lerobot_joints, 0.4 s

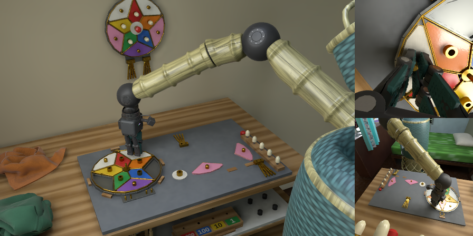R joints 120 -3 41 72 -38 -61 10, 844 134 829, -1 0 -100, -60 80 1, 7. Torso joints 487. Camera -221 667 1626, 72 -49 -49, -58 -81 -3
{"j1.pos": 119.7, "j2.pos": -3.3, "j3.pos": 41.0, "j4.pos": 71.5, "j5.pos": -38.2, "j6.pos": -61.4, "j7.pos": 10.1, "grip.pos": 7, "t1.pos": 487.1}

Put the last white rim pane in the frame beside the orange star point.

{"j1.pos": 119.6, "j2.pos": -3.3, "j3.pos": 40.9, "j4.pos": 71.5, "j5.pos": -38.3, "j6.pos": -61.3, "j7.pos": 10.1, "grip.pos": 19, "t1.pos": 486.8}
